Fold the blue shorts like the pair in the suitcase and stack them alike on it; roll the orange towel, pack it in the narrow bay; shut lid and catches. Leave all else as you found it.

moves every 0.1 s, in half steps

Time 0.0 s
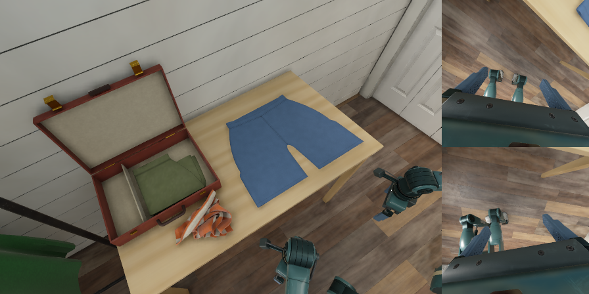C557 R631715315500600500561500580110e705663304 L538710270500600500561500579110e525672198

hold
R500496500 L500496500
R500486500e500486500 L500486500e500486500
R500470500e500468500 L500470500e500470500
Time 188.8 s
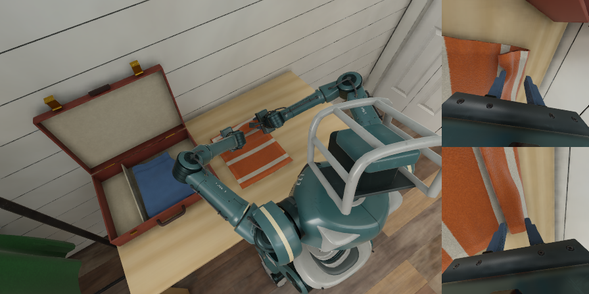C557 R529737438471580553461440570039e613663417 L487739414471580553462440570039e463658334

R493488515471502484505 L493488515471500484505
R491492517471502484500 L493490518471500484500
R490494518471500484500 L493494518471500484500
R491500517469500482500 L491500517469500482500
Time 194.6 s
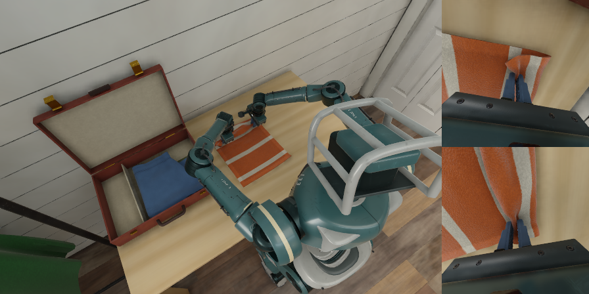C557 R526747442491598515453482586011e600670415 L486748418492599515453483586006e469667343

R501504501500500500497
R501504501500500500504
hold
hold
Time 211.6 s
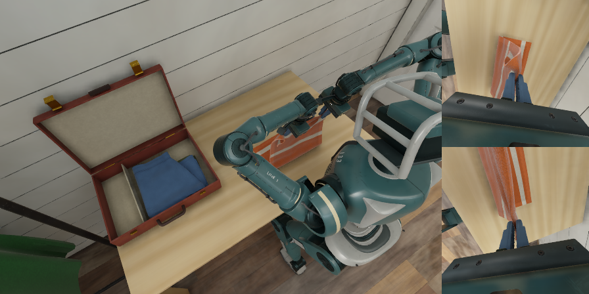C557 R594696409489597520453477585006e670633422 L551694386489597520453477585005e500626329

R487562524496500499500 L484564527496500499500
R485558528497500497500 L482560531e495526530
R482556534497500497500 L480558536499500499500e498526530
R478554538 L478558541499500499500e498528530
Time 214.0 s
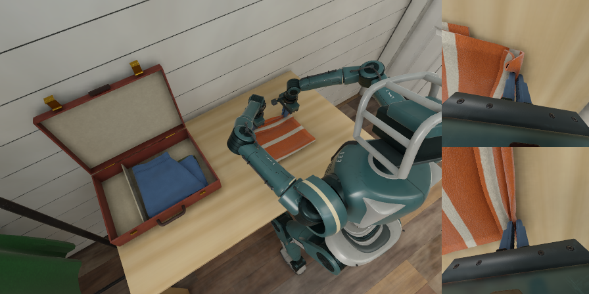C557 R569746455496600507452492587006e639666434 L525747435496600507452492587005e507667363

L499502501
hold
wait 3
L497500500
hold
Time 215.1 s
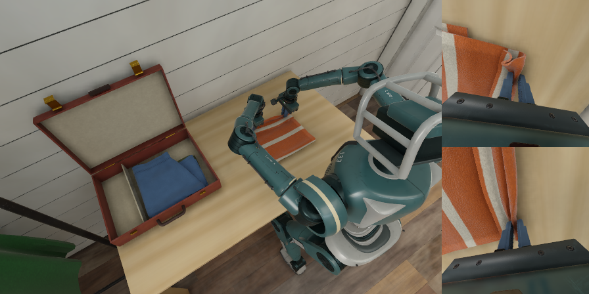C557 R569746455497600506452493587015e639666434 L524747435496600506452493587018e507667363

R500502503
R499498501499500499513 L501500501499500499511
L500498503
R500498500499500499504 L499496501499500499504
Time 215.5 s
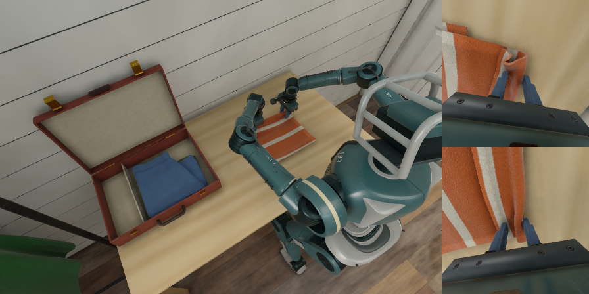C557 R569746455498600505452495588034e638667434 L524747435497600505452494587034e508668364

R501492501 L499488499
R501484501497500500503 L499478496499500499503
R504474501497500500500 L497464494497500497500
R508466503 L496452493
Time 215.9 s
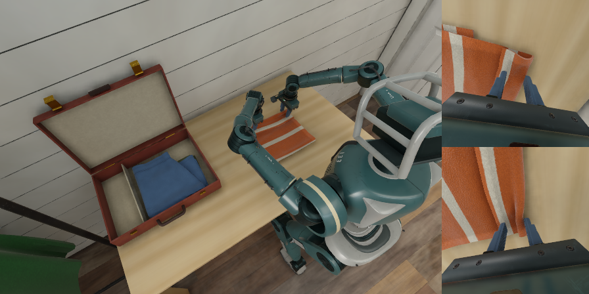C557 R569742455498600503452496588037e639666434 L524741435499600503452496587037e507666363

R510460504499500499500e507474499 L496444493497500500500
R510456504497500497504 L494438491497500500505
R508458503 L493438493496500499500e499466490
R507460504496500499503 L493442493e499468490
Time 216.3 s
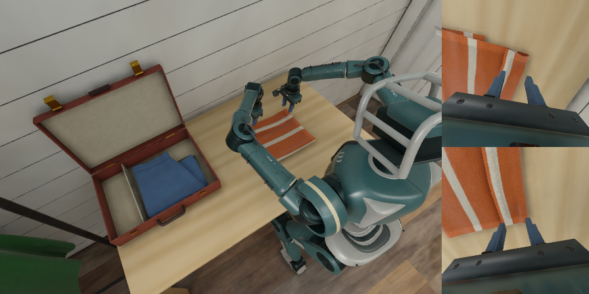C557 R571733456499600502452498588044e641661434 L522728433499600501452498588042e506659361

R506468503 L496454493e500474494
R506476503 L497464494497500497500
R503488500499500499500 L499482496
L500494500499500499503
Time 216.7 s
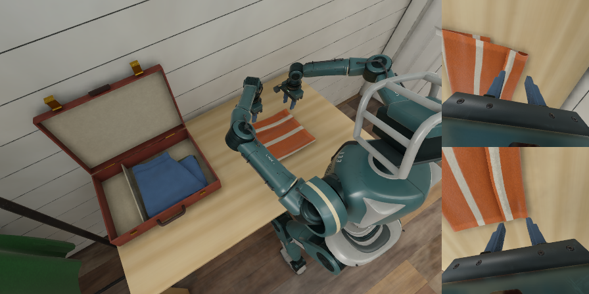C557 R572729457500600500452500588044e642659433 L522722432500600500452500588042e506655359

R500500500 L500500500
hold
hold
hold
R503500503497524506500
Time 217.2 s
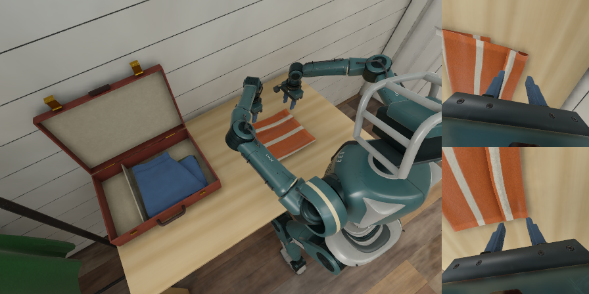C557 R572729457500600500453500588044e642659433 L522722432500600500452500588045e506655359

R507500504491548511500
R510500504488558514500
R507502502488558514497e531498503
R506502503486558511497
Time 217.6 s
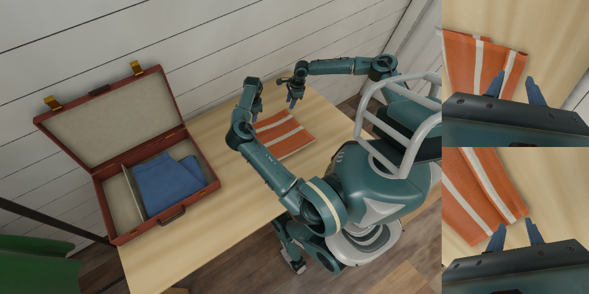C557 R574729457489599494493505600041e648660434 L522722432500600500452500588045e506655359

R507500504483556511500
R507500504483556511500
R507502502481556510500
R506502500480556508500e524504502
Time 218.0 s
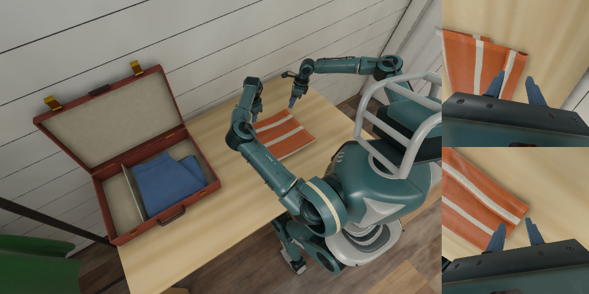C557 R575729458478597488532519593041e653661435 L522722432500600500452500588045e506655359

R504502501479556507500
R506500503476556507500
R504502501476554507500
R504502501474554505500e521502499
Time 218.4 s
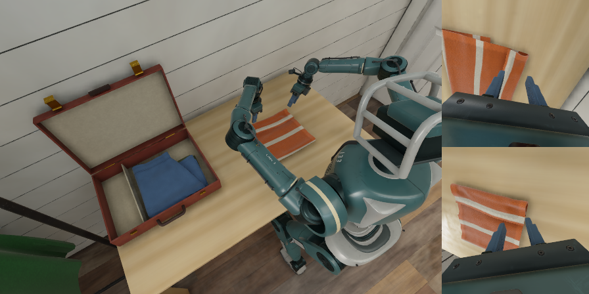C557 R576729458468593482564535568041e658663435 L522722432500600500452500588045e506655359

R503504500473552504497
R503502500470552504500
R503504500469552505500
R503504500466550505500
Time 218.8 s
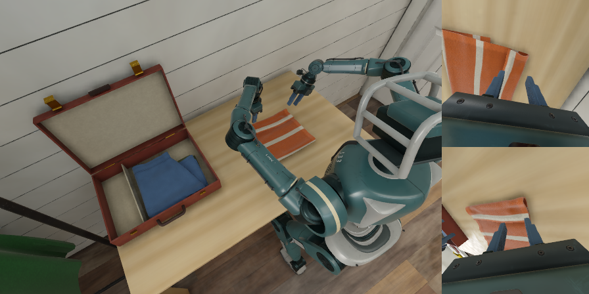C557 R577730458457587477582548530038e663665435 L522722432500600500452500588045e506655359

R501506499465550504500
R503506500463548502500e516510499
R501508499462546504500
R501508499460546502500
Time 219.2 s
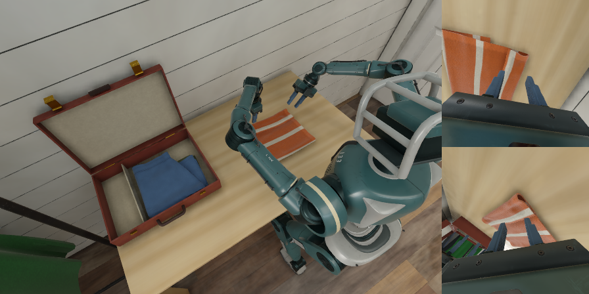C557 R577731458446579470584552486038e666668435 L522722432500600500452500588045e506655359

R503510497458546499500
R501510499458544499500e516532499 Le500500500
R501510499455542499500e517542497 Le500500500
R501512499453540498500e516550496
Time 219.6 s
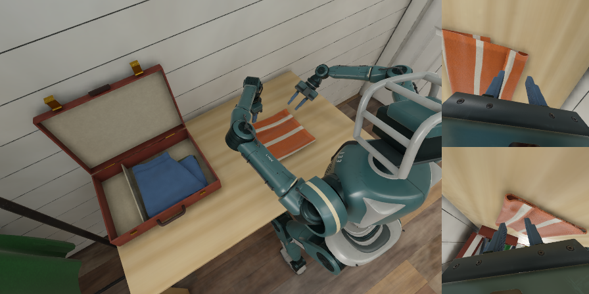C557 R577733458436569465574540445038e670674435 L522722432500600500452500588045e506655359

R501512499453538498497e513550496
R501514499453536498500e513550493
R501512496455534496500e514550492
R501506499470522498500e509534494
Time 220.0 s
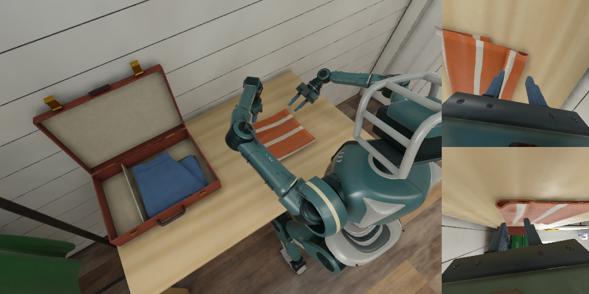C557 R577736457429558461557516419035e673685433 L522722432500600500452500588045e506655359

hold
hold
hold
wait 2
R499500499
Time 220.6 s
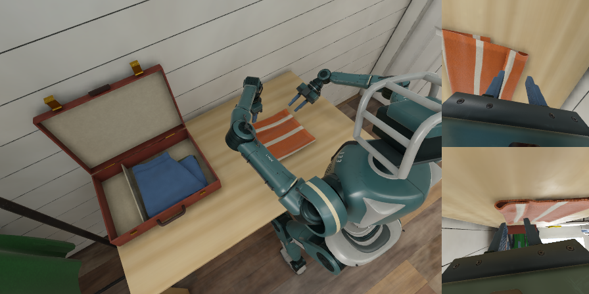C557 R578735458428557461556515418035e673686433 L522722432500600500452500588045e506655359

hold
hold
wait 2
L507502502501498499500
L515504505503496492500
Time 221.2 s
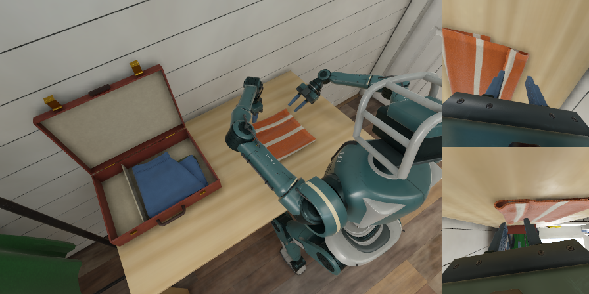C557 R577735457428557461556515419035e673686433 L523722432501600501451500587045e506655359

L530506508505492485500
L539506512505486479500e499508501
L552504514506482472500e497506500
L561500517506476463500e494510500
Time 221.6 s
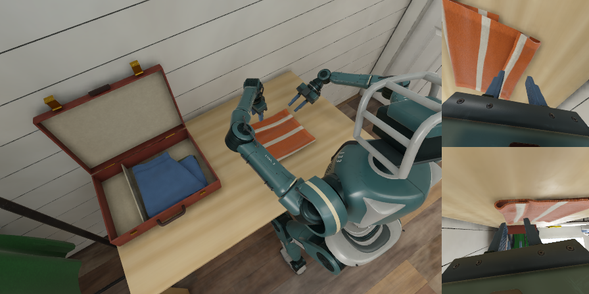C557 R577735458428557461556515419035e673686433 L532723435518598505442506581045e505657360

L570496521506472458500e492516497
L577488525505466453500e492518497
L583478528504462446500e490522498
L583466534500456439500e489524494
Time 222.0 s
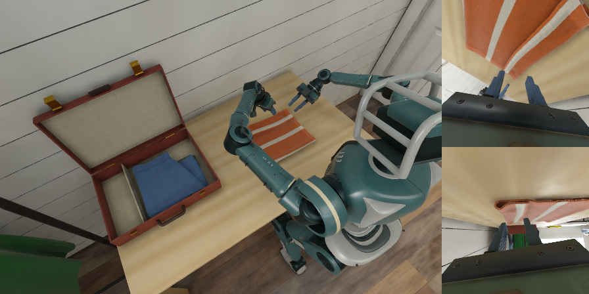C557 R577736458428557461556515419035e673686433 L548720440549585517429528565045e503660359

L577456540497450433500e489526497
L568444545491446428500e487528493
L557432551486442422500e487530493
L541424555479440418500e489532494
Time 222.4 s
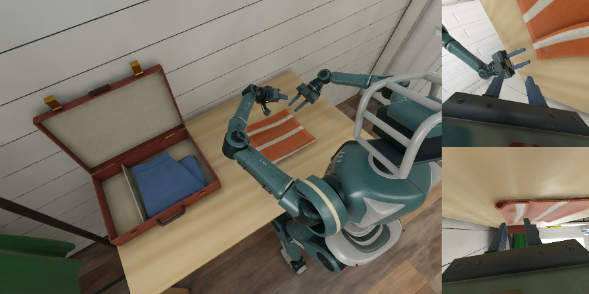C557 R577735457428557461556515419035e673686433 L562707450576553537436570531045e501666358

L520422558473438415500e487532490
L496422562466436410500e486538488
L471428565461436405500e485538487
L448444561454436400500e486536486
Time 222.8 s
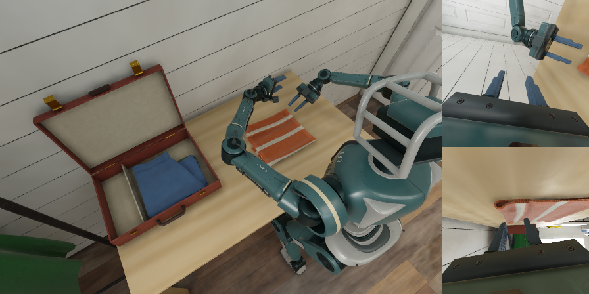C557 R577735458428557461556515419035e673686433 L560692463575515565490599488045e499673356

L427464559448438397500e489536488
L413484554444440396500
L403508543440442394500
L399534531437444391500
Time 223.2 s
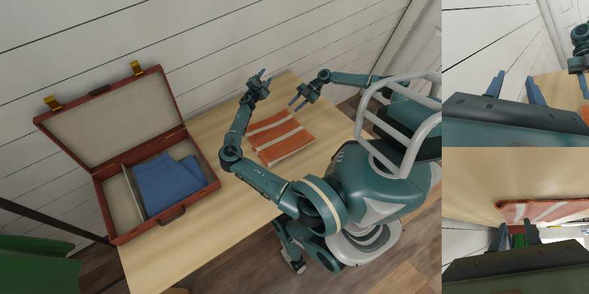C557 R577735458428557461556515419035e673686433 L541690474545502589569563464045e496680353

L399558519434448391500
L405580505433450393500
L415592490433450396500e490534479
L427602473434450397500e489538474
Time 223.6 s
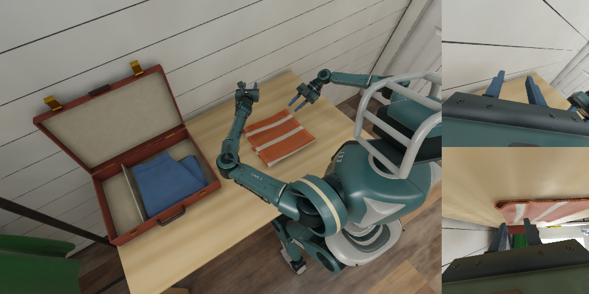C557 R577736457428557461556515419035e673686433 L522707474519525595597479486045e494686349

L439606459434454400500e489530477
L450600448435456404500
L466590439435458410500
L476578432437460414500
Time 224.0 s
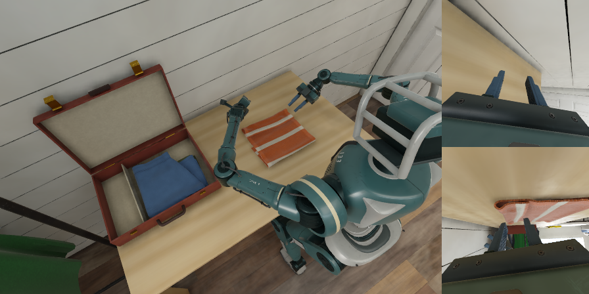C557 R577735457428557461556515419035e673686433 L512727462518556581558428537045e492692344

L484564429441464418500e489508477
L494550428445466423500e488504479
L501532429449470430500e488504479
L507520432452476435500e490506481
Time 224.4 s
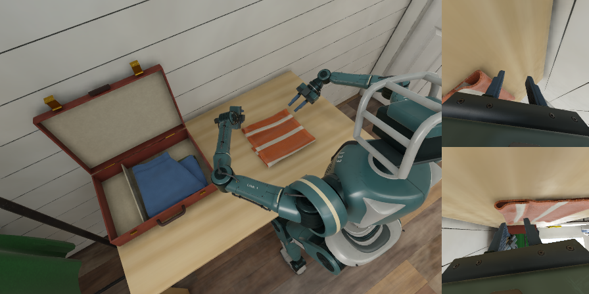C557 R577736457428557461556515419035e673686433 L511737447537570561505433574045e489694339

L508506439456480440500e492502483
L510496444460482444500
L509488449466484450500
L509484455471488456500
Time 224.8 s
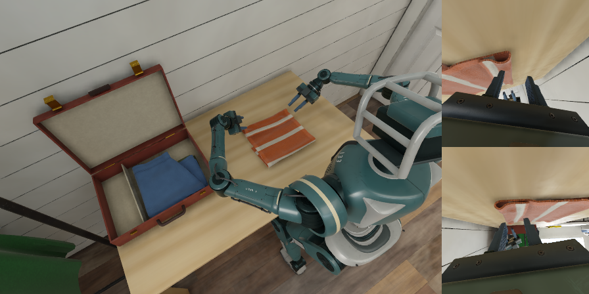C557 R577735457428557461556515419035e673686433 L513735435557567548473461588045e487695335

L508482462474492461500
L506482469478496468500
L505484476483496474500
L503486480488496481500e494494491
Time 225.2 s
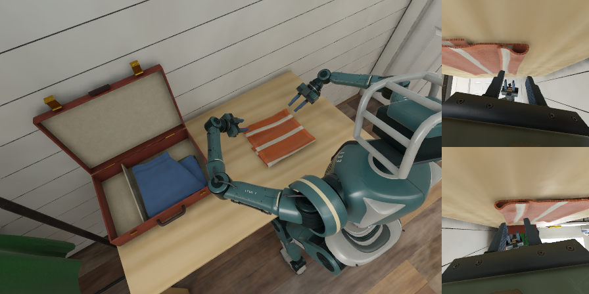C557 R577735458428557461556515419035e673686433 L514732429569559541462481591045e487695332

L503490486492498486500
L502492493496500493500
hold
hold
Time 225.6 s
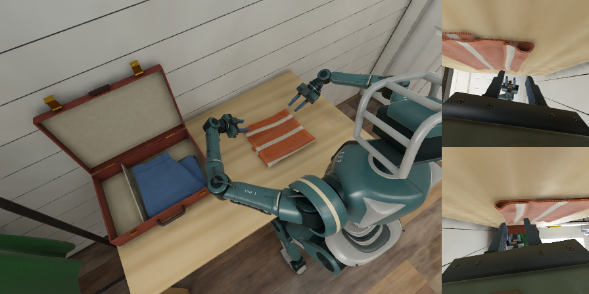C557 R577735458428557461556515419035e673686433 L515730428572558540461486591045e486695332

hold
R494504497496502499515 L506508506497498497508
R489508497493504498529 L510516510497496494518
R487510496492504500500 L511522512496496493500
R487510496492504500530 L510520510496496493514
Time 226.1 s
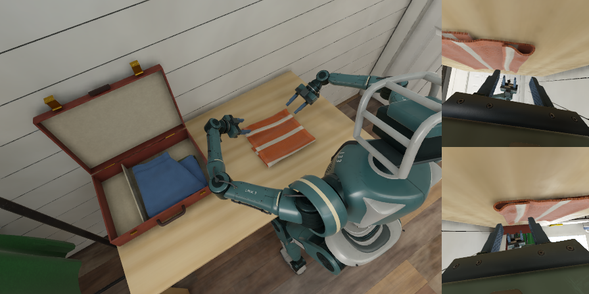C557 R576737457428556460555511417058e672687433 L516733429573556540459489591063e487696333

R489510497492506500500e494520497 L511518509496496493500
R489510497493506501525e494524497 L510518507494494494510
R490512496493504501500 L508520506494494494500
R489512494493504498500 L508520506497496494500
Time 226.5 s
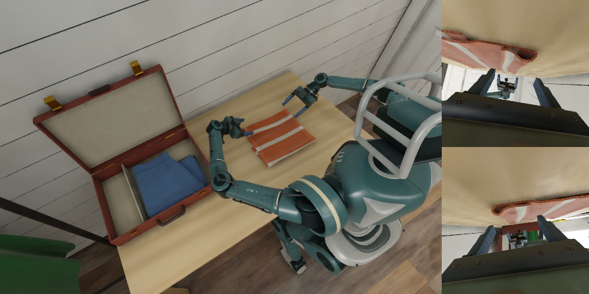C557 R573739456426553459552506415092e670691433 L518737431574554540455494589082e489699335

R489514494494504500500 L508520506497498494500
R490514496496502501500 L508518506499498496500
R493514496496502501500e496520496 L508520506499498496500
R492514494e496520496 L508520506
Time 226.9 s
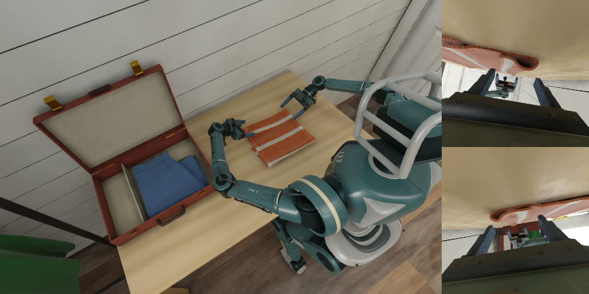C557 R571742455425552459550503413092e669694432 L520741432575552541454497589082e491701336

R492516494497502500500e492522497 L510518504499498499500
R490516496496502501500e492514497 L507518504497496497500
R490518496496502501500 L506520503
R493518496497502500500 L506520503499498496500
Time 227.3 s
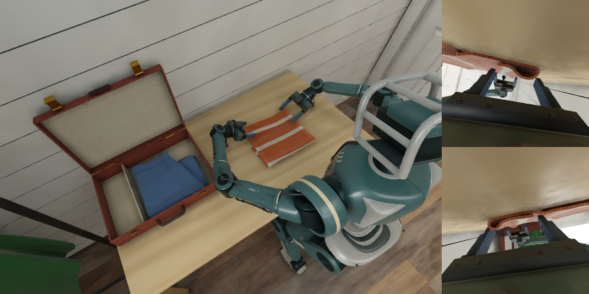C557 R569745454424550458549501413092e667697432 L522745433575551542452499588082e492704337

R497510497 L504512501
R499506499
hold
hold
R499498499
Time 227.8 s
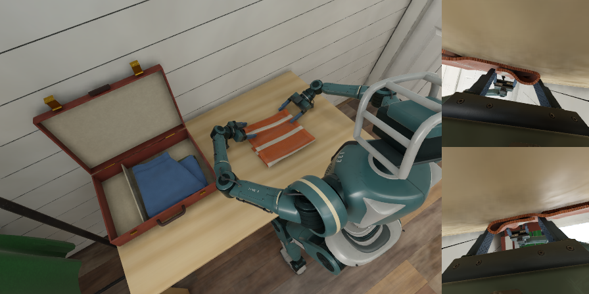C557 R569746454424550458548500412092e666698431 L522747433576550542452500588082e493705338

R499492499500500500494 L500500500500500500494
R499492501
L500498503500500500494
R499498504501500499494 L499498504
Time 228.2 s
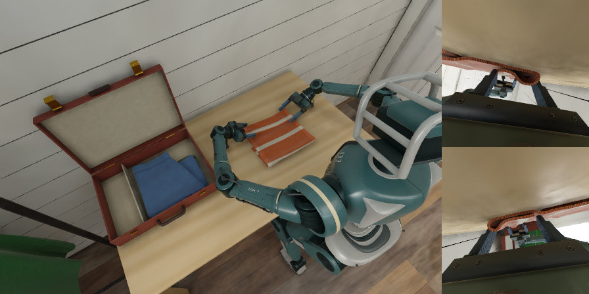C557 R569745454424550458548500412086e666697432 L522747433576550542452500588070e493705338

R496500507 L497500506500500500494
R494500508500500500494 L496500507
R496500510 L494500508500500500494
R494500511500500500494 L496500510
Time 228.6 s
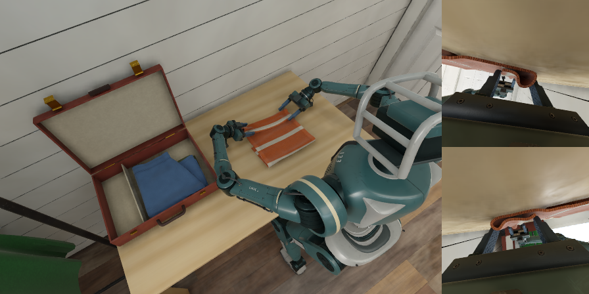C557 R568745455424550458548500412074e664697432 L521747435576550542452500588058e494704339

R493500513 L496500510500500500494
R491500514500500500494 L493500513
R493500515 L493500513500500500494
R494500511500500500494 L497500508
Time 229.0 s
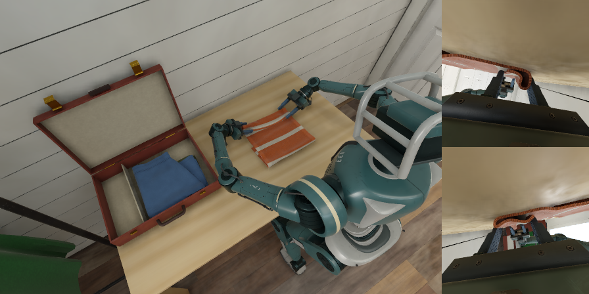C557 R566745458424550458548500412061e661698432 L520747437576550542452500588046e496704343

L499500504500500500494
R500500500500500500494
hold
R500500500500500500494
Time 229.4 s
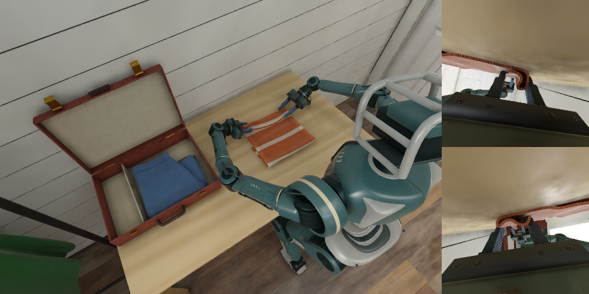C557 R566745459424550458548500413049e660698432 L520747438576550542452500588040e496704343

hold
R500500500500500500497
R500500503500500500494 L499500501500500500494
R497502508500500500494 L496500507
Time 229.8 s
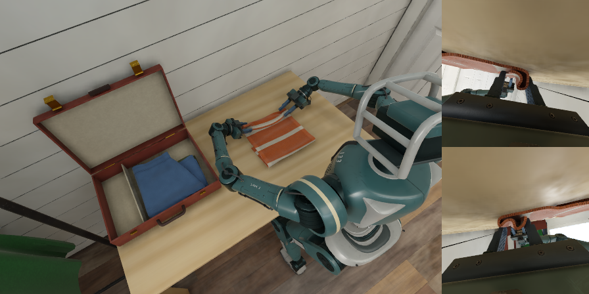C557 R566745459424550458548500413038e660698432 L520747438576550542452500588038e496704344

R493502513500500500494 L494500511500500500494
R491500511500500500494 L494500511500500500494
R493500510500502500494 L494498508500500500494
R496500510500500500494 L496498507500500500494
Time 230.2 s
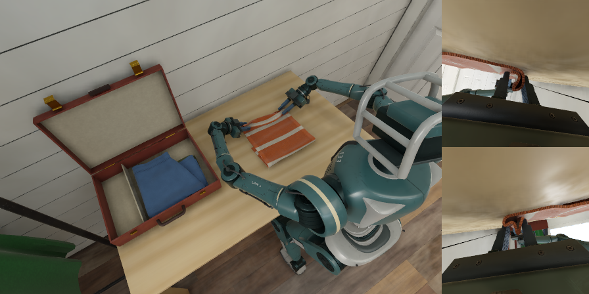C557 R565745462424550458548500412026e656698432 L519747440576550542452500588026e498703347

R497500508500500500494 L496500507500500500494
R496500507500500500494 L497502506500500500494
R497500506500500500494 L499500504500500500494
R497500503500500500494 L499500504500500500494
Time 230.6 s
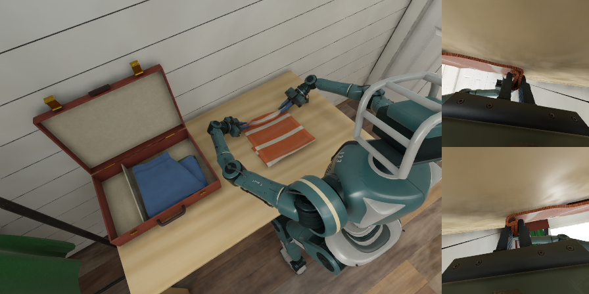C557 R564745463424550458548500412014e654698432 L518747441576550542452500588014e500703349

R499500501500500500495
R500500500500500500497 L499500501501500501496
R500500500500500500497
hold
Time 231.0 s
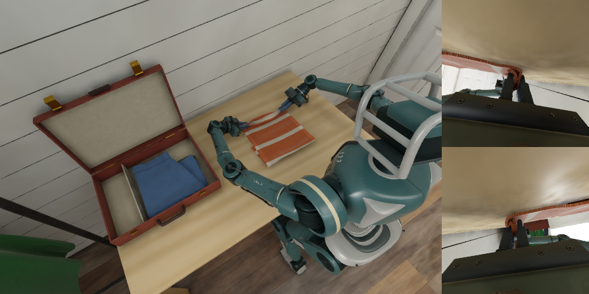C557 R564745463424550458548500412007e654698432 L518747441576550542452500588011e500703349

hold
L500500500500500500497
R501496499499500501497 L500496497500500497500
R503488500497500506500 L499488496501500496497
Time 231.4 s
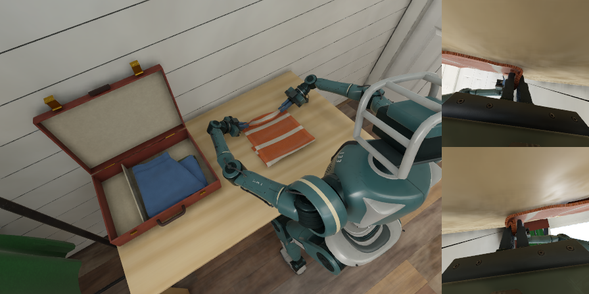C557 R564744463424549458548500412007e654698432 L518746441577549542452500588006e500703349

R504480499496500507500e511512495 L500480494504500493500
R506476497496500507500 L502474493506500492500
R507474496496500507500 L502472490504500490500
R507472496494500508500 L502470490503500492500
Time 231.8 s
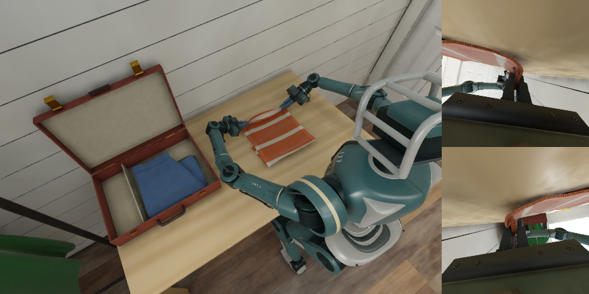C557 R565739463421543457548500412007e657699432 L518741439579543543452500588006e497703346

R506470494493500510500 L503468489506500492504
R507466493493500510500 L504464487506500492500e481496474
R507462490496500510500e527508496 L506462486506500489500e482494473
R510458487496500510500e528510495 L507458485506500489500
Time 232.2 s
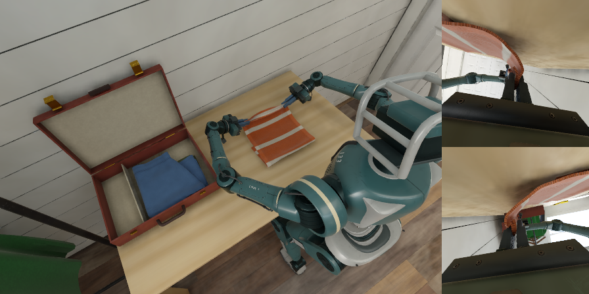C557 R566732461418536455548501412007e661700431 L519733437582536545452500588006e494702341

R512456486493500510500e530506493 L507456482506500489500
R512452483493500510500e533496496 L509452478506500492500
R512450480494500511500 L510450476506500492500
R513446479494500511500 L512446475506500489500
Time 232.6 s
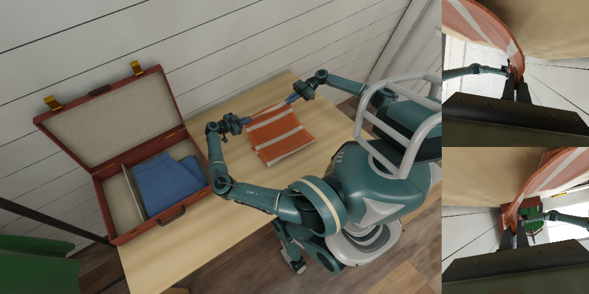C557 R569722457416528454548501412007e668700430 L521723432584528546452500588006e490702334

R515442478493500510500e533506491 L512444472506500489500
R516438476493500510500 L512440472506500489500
R513452482496500507500 L510452476504500493500
R509476492 L504476487501500496500
